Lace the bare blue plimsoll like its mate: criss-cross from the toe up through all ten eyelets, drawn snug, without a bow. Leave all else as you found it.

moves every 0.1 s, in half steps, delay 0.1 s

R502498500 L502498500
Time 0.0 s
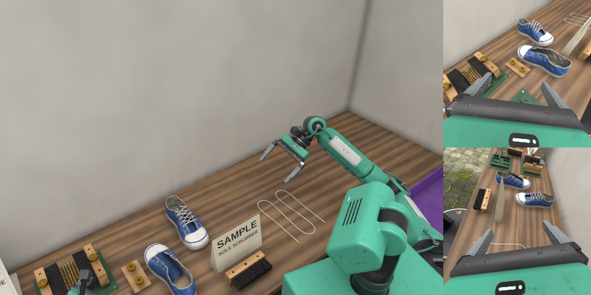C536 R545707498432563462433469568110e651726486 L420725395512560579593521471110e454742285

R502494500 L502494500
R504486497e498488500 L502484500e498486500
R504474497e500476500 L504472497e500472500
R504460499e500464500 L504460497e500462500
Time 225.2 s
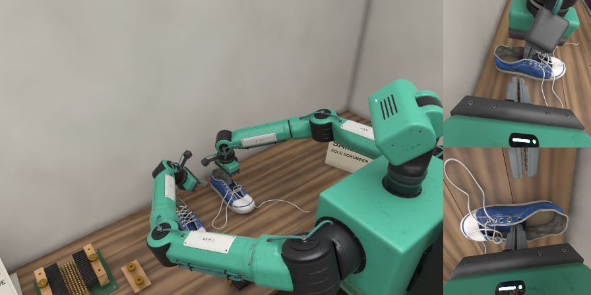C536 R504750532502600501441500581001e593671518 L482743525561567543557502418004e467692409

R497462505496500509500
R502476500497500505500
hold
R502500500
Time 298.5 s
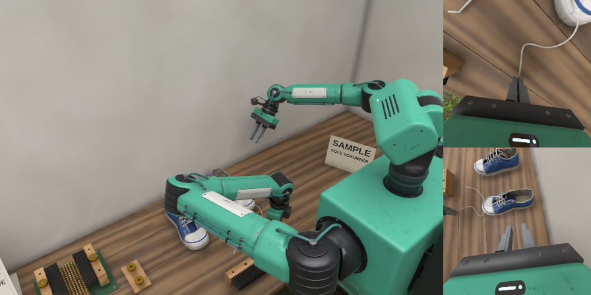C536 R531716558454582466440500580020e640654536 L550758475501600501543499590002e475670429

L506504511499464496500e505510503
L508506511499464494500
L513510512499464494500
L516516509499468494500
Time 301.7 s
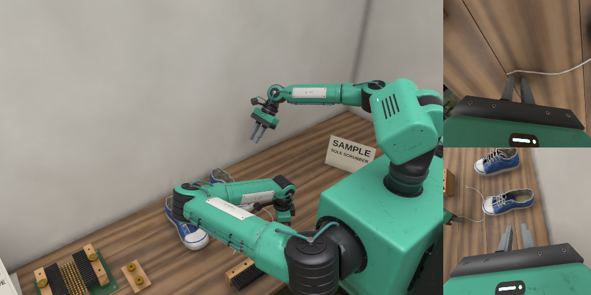C536 R531716558454582466440500580020e640654536 L556765479507600500500500600016e478679431

hold
hold
R503498493 L500494498502500500503
R517498482500508500500 L500474498
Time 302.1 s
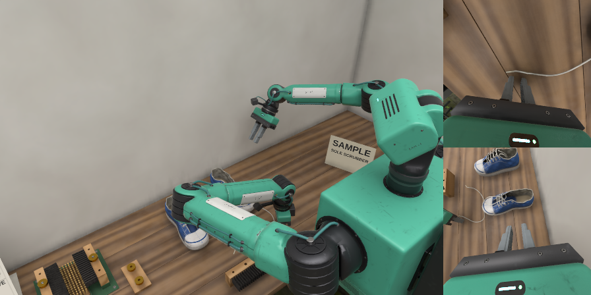C536 R531716558454582466440500580020e640654536 L556765479507600500500500600016e478679431

R532498469500518498503 L499452496500502500506
R549496453500528498500 L494442491500512500500
R562496442502534498500 L485444489500524500504
R565496439502534498500e584460491 L478460484500530500500e481466486
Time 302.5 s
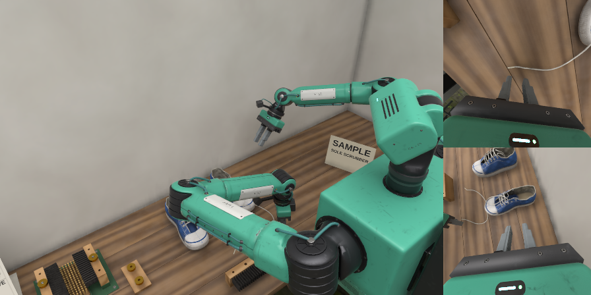C536 R538716552451582472451500587023e651651537 L555757479507600500504500600024e476674430

R565498439500534498504e575456486 L474478485500534500504e483474485
R565500439500536498500 L472490483498536498500e482486481
R565498439499536496500 L470492484498536498504e481488479
R567498437499534496500e559478481 L472492481500538500500
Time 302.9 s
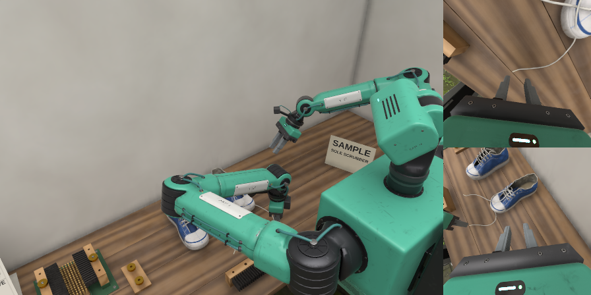C536 R552716539446583487476500597027e670641533 L550751476507600498528500596032e472668427

R565498439500534498503e564500483 L472492483500538500504
R553500452500530498500e548506486 L474492483500536500500
R538498466500522498500e529508490 L472490483500536500504
R520498479500512498500e513510495 L472492483500536500500
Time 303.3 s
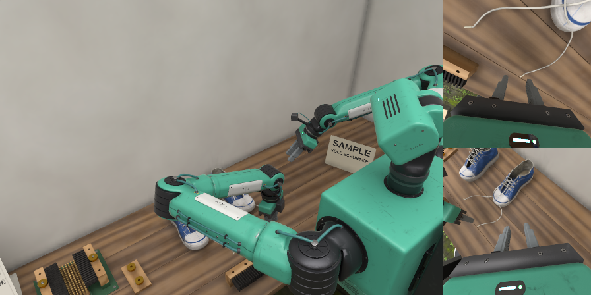C536 R566716527446584500501500600030e683638529 L544750472506600496554500584040e469665422

L472492483500536500503
L472492483500536500500
L472492483500536500504
L474492483500536500500
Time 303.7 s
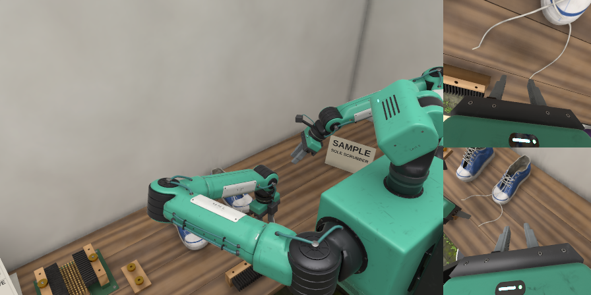C536 R569716524447585503506500600030e686639528 L538748469505600494575500566047e465662418

L474492483500536500504
L472492483500536500500e490484484
L472490483500536500504
L472490483500536500500
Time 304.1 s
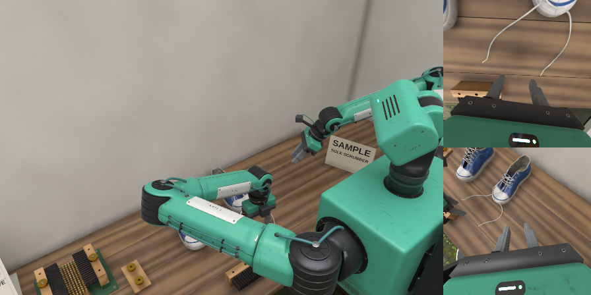C536 R568716524447585503506500600030e686639528 L532747466503600493591500542055e463660414

L472492483500536500503
L470494484500536500500
L470498484500536500503
L470502482500536500500
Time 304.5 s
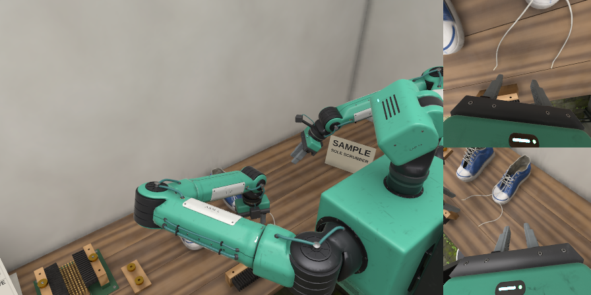C536 R568716524447585503506500600030e686639528 L525745463501600492599500516062e460657408

L470508482500536500500
L465516481500536500500
L463526479500536500500e492500479
L458542476500536500500e492510479
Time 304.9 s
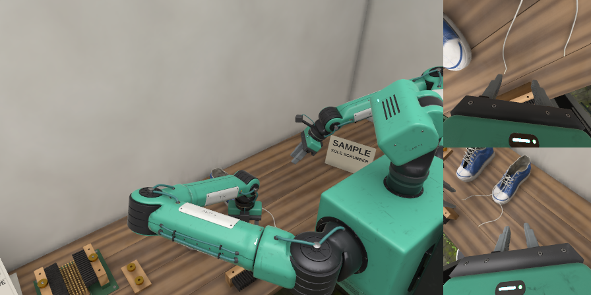C536 R568716524447585503506500600030e686639528 L518747460499600492599500488065e457657403

L454554477500534500503
L461554478500528500500
L470540484500522502500
L483522489500512502500
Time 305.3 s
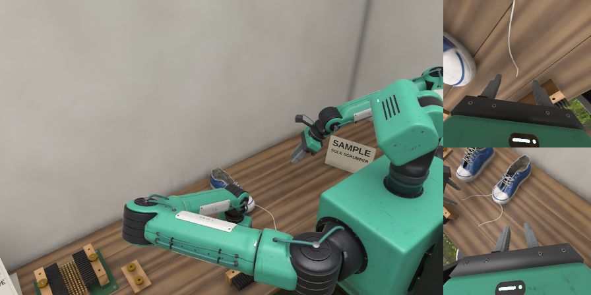C536 R568716524447585503506500600030e686639528 L509758455498600492593499464068e455661397

hold
hold
L502498500
hold
hold
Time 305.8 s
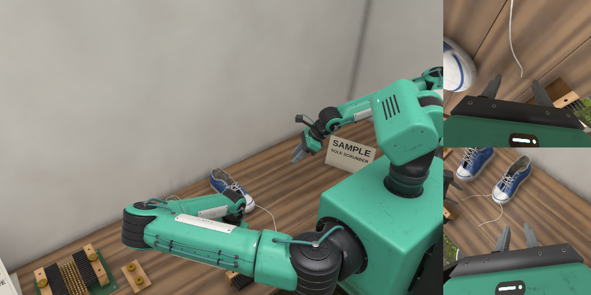C536 R568716524447585503506500600030e686639528 L507761454496600492591500459068e455662396

hold
hold
hold
L502498500
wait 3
L503504495500500500474
L507510492500500500460
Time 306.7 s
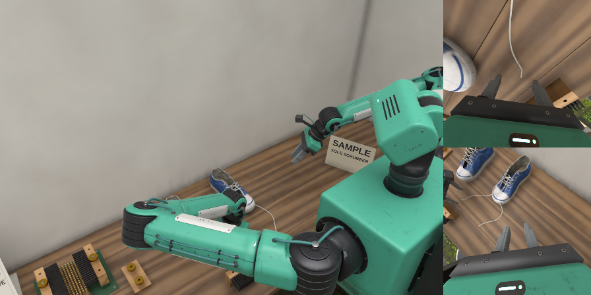C536 R568716524447585503506500600030e686639528 L507761454496600492591500459068e455662396

L508514490500500500460
L509514492500500500468
L505518495
L504520497
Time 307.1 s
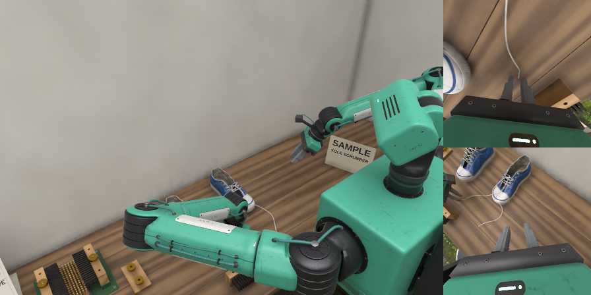C536 R568716524447585503506500600030e686639528 L509764453497600492591500459013e455664397

L502512498
hold
L500502498500500500487
hold
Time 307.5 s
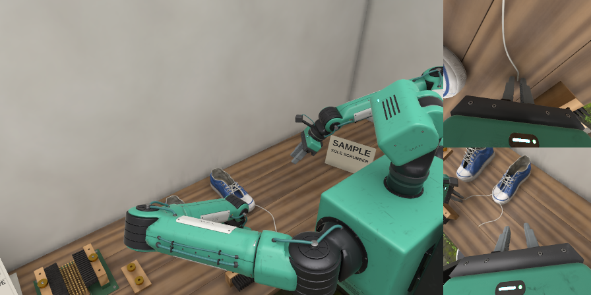C536 R568716524447585503506500600030e686639528 L509766453497600492591500459013e455665397

hold
hold
hold
hold
L500478498
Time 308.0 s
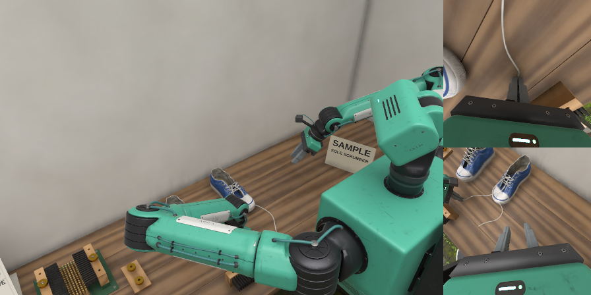C536 R568716524447585503506500600030e686639528 L509766453497600492591500459002e455665397

L502450502502502502500e498466498
L512422516507506505500
L519404531512510510500
L525398540515512511500
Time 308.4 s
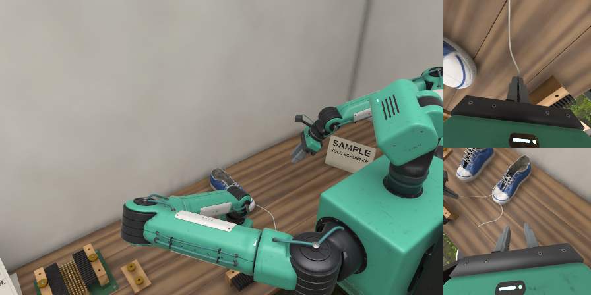C536 R568716524447585503506500600030e686639528 L510754456494600496590504456002e455659397

R500496498500498500500 L525400544517514513500
R498478498499492504500 L525402544517514513500e518440529
R494456499498484511500 L528400545517514513500e521438530
R494442499497478515500 L529402549517514513500e523442530
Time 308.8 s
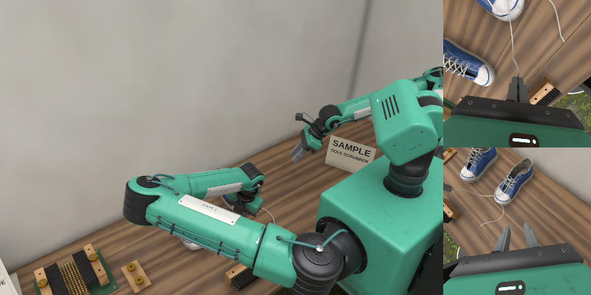C536 R568713525445583500502501600030e687639528 L516732465485598510584518448002e458647402

R492434500495472517500 L531404553517514513500e527444533
R488432500494472520500 L534408556517514513500e532448536
R485432499494472520503 L535412562519514512500e534448536
R485436495493472518500 L539418568519514512500
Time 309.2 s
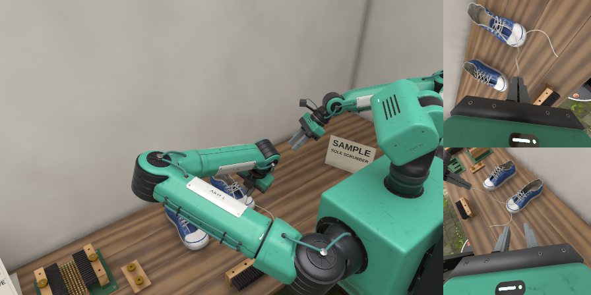C536 R566699525435575485482504598030e692641526 L523712478477594524575533443002e463634409

R482442492495472517503 L541422569517514513500
R477446488496472519500 L544430573517514513500
R474450485494472520504 L545434578519514512500
R471456479494472520500 L545436580519514512500
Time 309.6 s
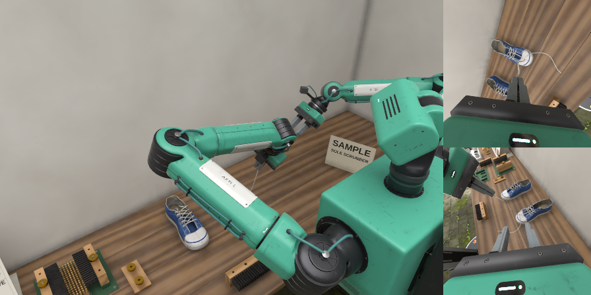C536 R561687524431564467460504592040e692645527 L533695494472588539565547441002e473624419

R469462478495474517504 L545440577517514513500
R469466478495476517500 L537452560514512509500e544478534
R474470481495478515500 L527464541511508506500
R483480487498488509500 L514480519
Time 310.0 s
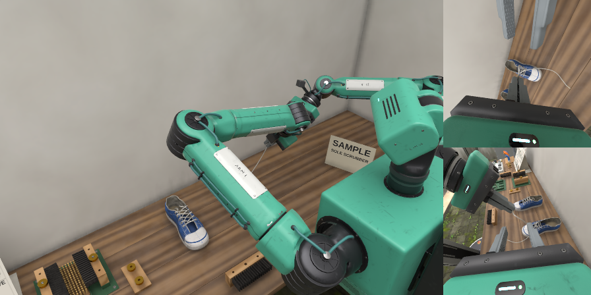C536 R555679520431553452443501582044e685648530 L542684510469580551556559441002e484618428

L503492504502502502500
L499498496
R501498496500500500500
hold
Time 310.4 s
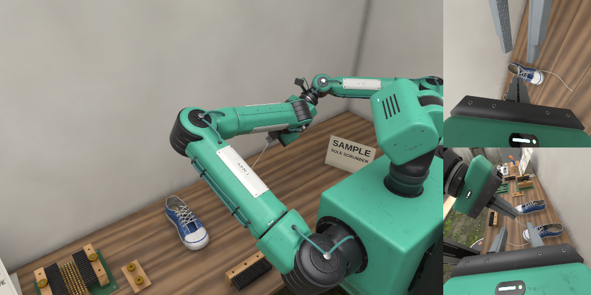C536 R553677519431551449440500580044e683649531 L543683512469579553554561441002e486617429

hold
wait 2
R499500496
R497500496 L499498494
hold
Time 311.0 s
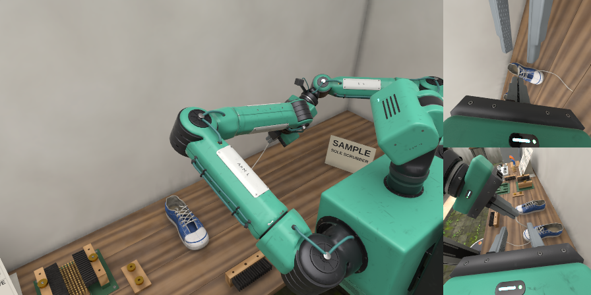C536 R553677519431551449440500580044e683649531 L543683512469579553554560441002e486617429

hold
hold
hold
Re495524503
Re493548506
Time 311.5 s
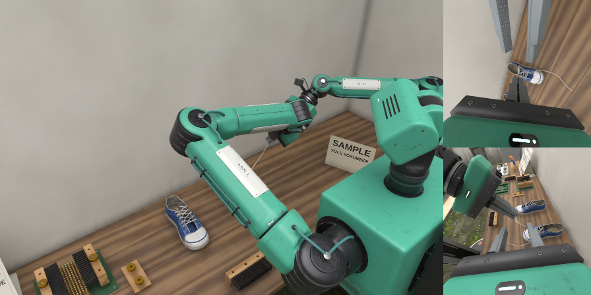C536 R553677519431551449440500580044e683649531 L543683511469579553554560441002e486617429

Re493552506
Re493546504 L500498498e500500502
Re490550502 Le500506502
R499498496e490548502
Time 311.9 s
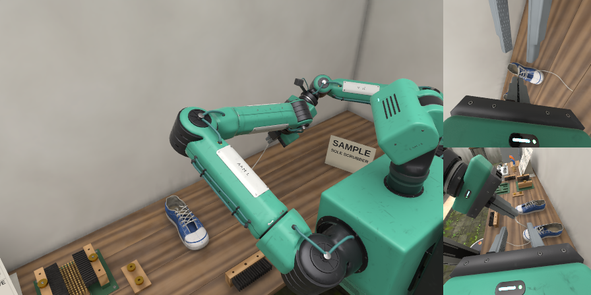C536 R553677519431551449440500580044e682659532 L543683512469579553554560441002e486617429

Re486552501
Re484554499
Re484544499
R501500496
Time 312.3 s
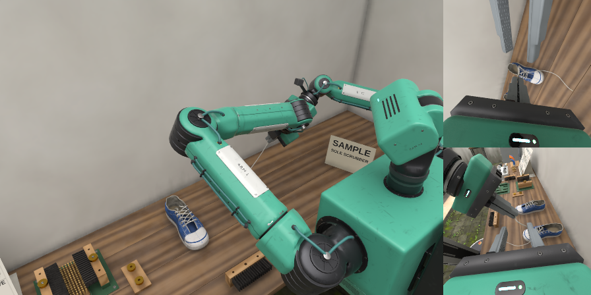C536 R553677519431551449440500580044e680670531 L543683512469579553554560441002e486617429

hold
hold
hold
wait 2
R492504489500500500497
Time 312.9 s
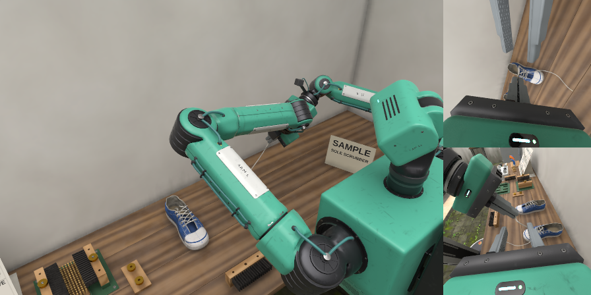C536 R553677519431551449440500580044e680673531 L543683512469579553554560441002e486617429

R482510481500500500493
R477512476
R475514477500500500497
R477512478
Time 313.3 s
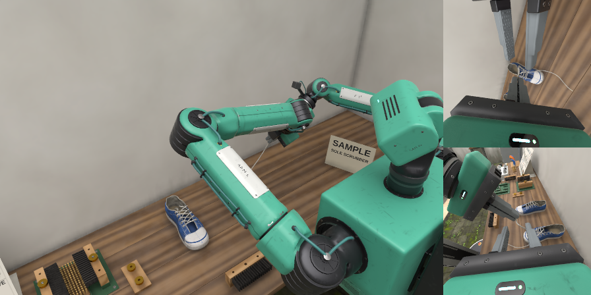C536 R550679517431551449440500580037e677674532 L543683512469579553554560441002e486617429

R482510481
R491506488
hold
hold
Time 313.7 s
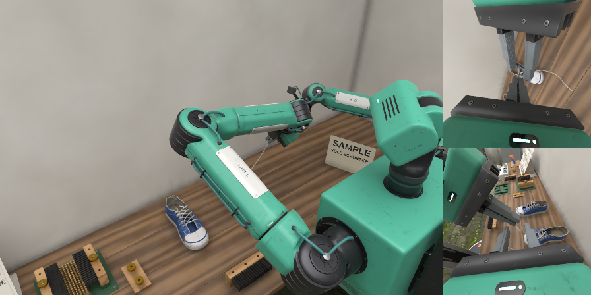C536 R546682513431551449440500580034e674675532 L543683512469579553554560441002e486617429

R499496496500500500466
hold
hold
hold
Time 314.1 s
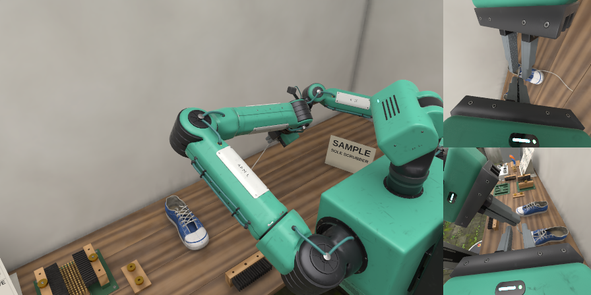C536 R546682513431551449440500580011e674675532 L543683512469579553554560441002e486617429

hold
hold
hold
L495498495500500500513
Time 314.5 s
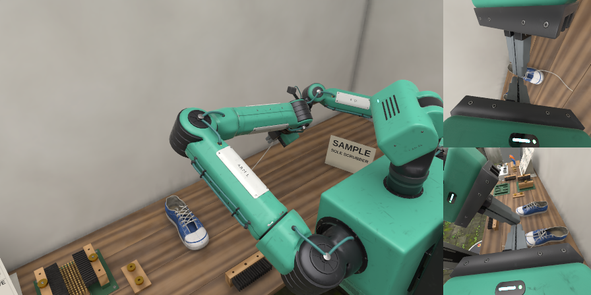C536 R546682513431551449440500580001e674675532 L543683512469579553554560441002e486617429

L492498491500500500520
L487498486
L482496483
L487496488
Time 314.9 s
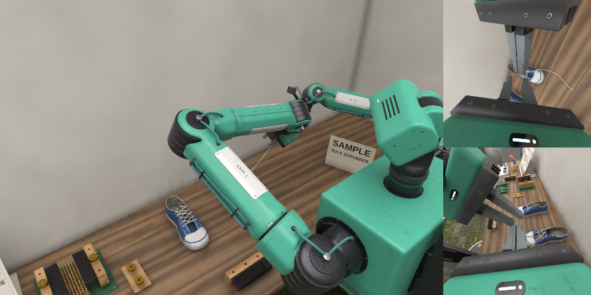C536 R546682513431551448440500580001e674675532 L541683510469579553554560441022e484617427

hold
hold
hold
L499498496
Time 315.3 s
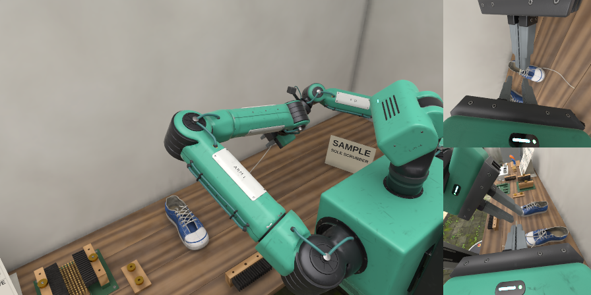C536 R546682513431551448440500580001e674675532 L540682509469579553554560441022e483617426

hold
hold
hold
R502518508504500499500 L484512499499502496500
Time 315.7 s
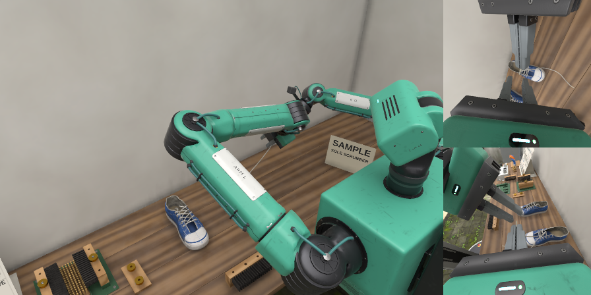C536 R546682513431551449440500580001e674675532 L539682509469579553554560441022e483617426

R504540520505502497500 L466528503498504490500
R507564531505504497500 L444544506496506482500
R509580541508506498500 L430554506494506479500e440554459
R511586545510506498500 L424560508494508479500e444556457
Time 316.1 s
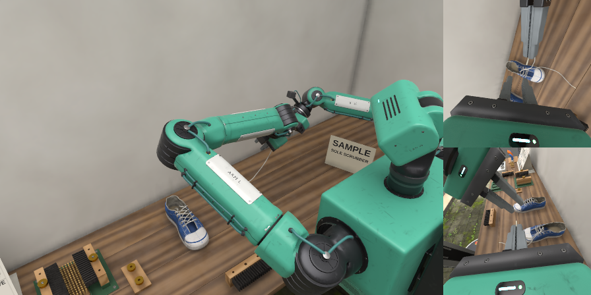C536 R547690518431553451441499581001e676678532 L533688510476582552556555439022e476624422

R513586544509504496500 L428558507494508479500
R509590543509504496500 L428558507493508477500
R501588543512506498500 L426558509493508477500
R490588539512506498500 L429562511493508477500
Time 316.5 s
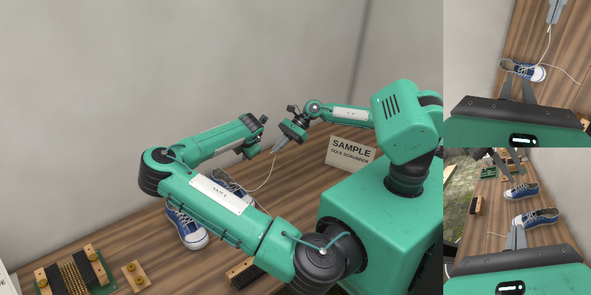C536 R550710528431558457444494583001e678683529 L517701513494588548561541432022e465636413

R474586532511506496500 L436566515492508479495
R453578520513508495500 L448572523490508480500
R435568511514508497500 L461578531486510481495
R423554502514508497500 L480580539485508485500
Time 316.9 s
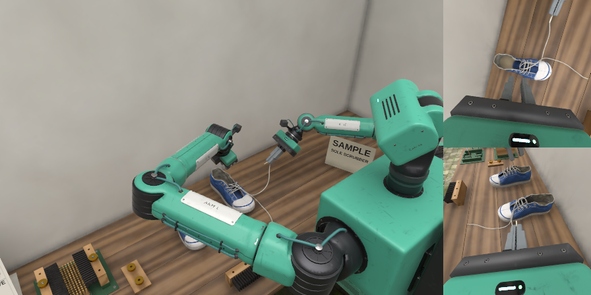C536 R544729535430563466448488585001e672690529 L503717517511590541562526426017e460650409

R417546495513508495500 L495580544483508487496
R423538492512506498500 L507580545483508487500
R436534495510504498500 L511574545483506489495
R450530496508504498500 L512560536486504493500
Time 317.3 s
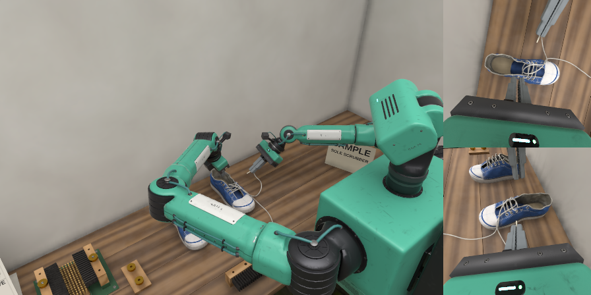C536 R527740535430567475452482586001e656694530 L500735527524593528559508420005e468664421

R465522497506504499500 L509540525491504496500
R481512498 L504518511
hold
hold
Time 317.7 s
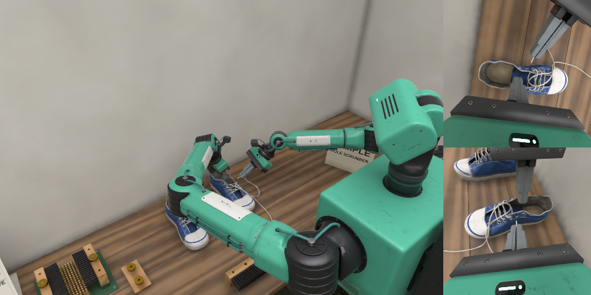C536 R518746535431569479453479586001e647696530 L502745533529594519557499418000e477672431

hold
hold
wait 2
R502496498
L500496500
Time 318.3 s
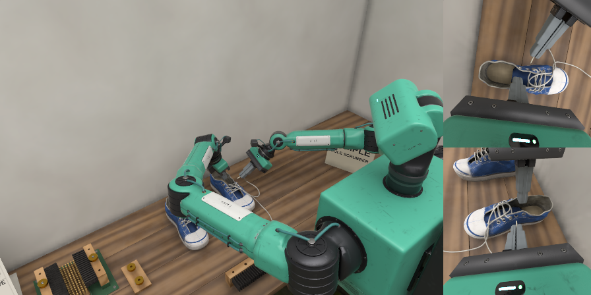C536 R518746535431569479453479586001e647696530 L502745533528594520557500418000e477672431

hold
L502498498
hold
hold
R493500495502502498500
